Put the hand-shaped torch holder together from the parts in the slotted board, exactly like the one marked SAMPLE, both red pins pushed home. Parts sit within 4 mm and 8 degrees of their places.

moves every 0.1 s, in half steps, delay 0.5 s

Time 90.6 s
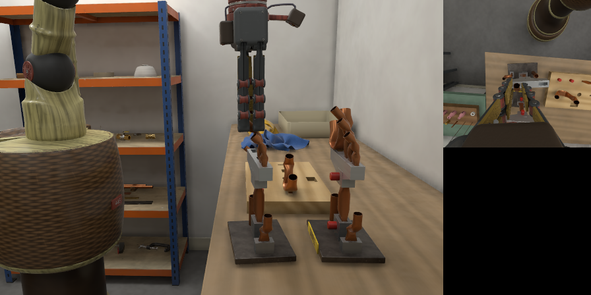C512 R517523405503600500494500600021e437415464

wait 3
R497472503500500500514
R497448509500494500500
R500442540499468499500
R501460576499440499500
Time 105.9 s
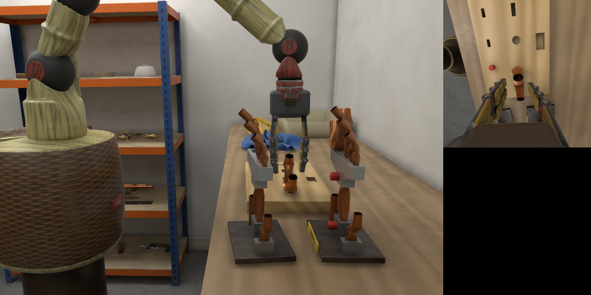C512 R546561465501600499600499490051e462430485

hold
hold
R497496497
R496496496
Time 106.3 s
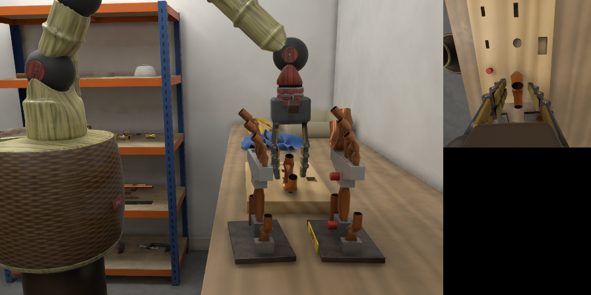C512 R547564466502600499600498494051e463432486

hold
hold
R499496499
hold
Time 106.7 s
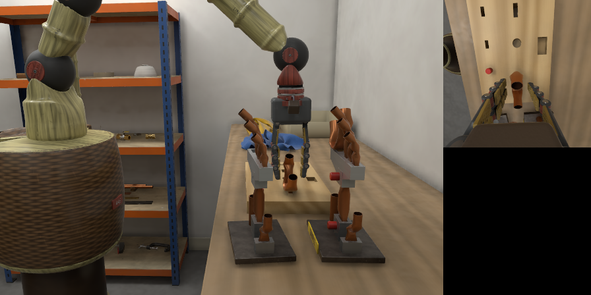C512 R547564466502600500600498494051e463432486

R499502499
R499510499
R499522499501500501500
R499532499
R497534497501500501500
R497526497
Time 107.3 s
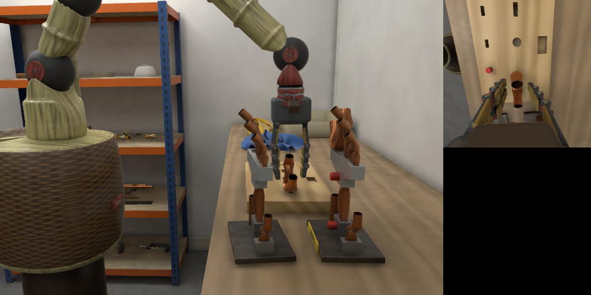C512 R547564466502600500600498494051e463432485

R496514499
R497502500
hold
hold
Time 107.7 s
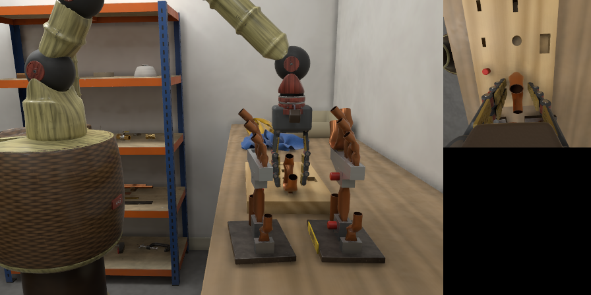C512 R547570465501600500600499494051e465435485

hold
R499498499500500500460
R497498500500500500460
R497496500500500500460
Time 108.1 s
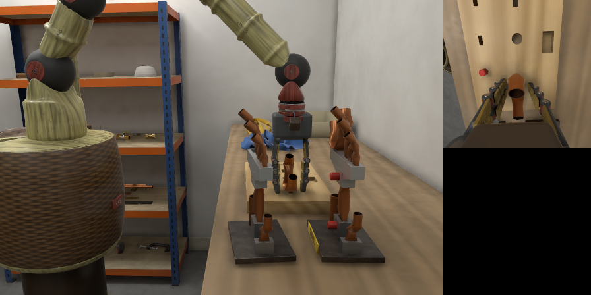C512 R547573465501600501600499494051e467437484

hold
R499496499500500500460
R499496499500500500460
hold
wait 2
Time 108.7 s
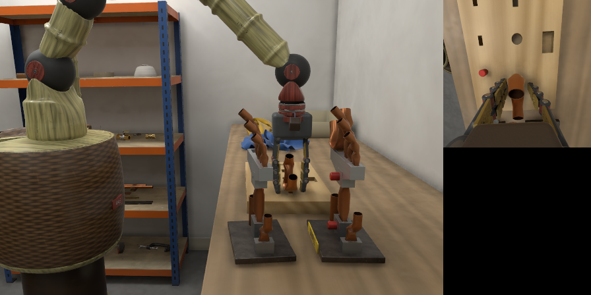C512 R547573465501600500600499494048e467437484

hold
hold
hold
R497482500
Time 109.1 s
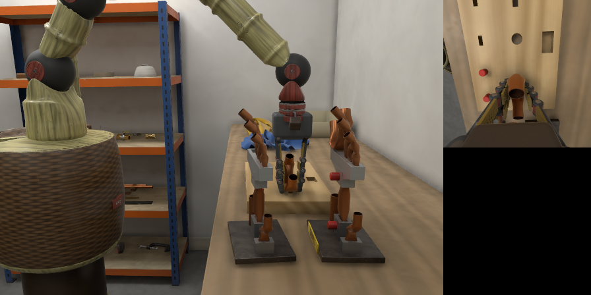C512 R547573465501600500600499494031e467437484

R497464500
R497440500
R496428496500506500500
R487424482500536500500
R476430468500568500500
R471442461503584500500
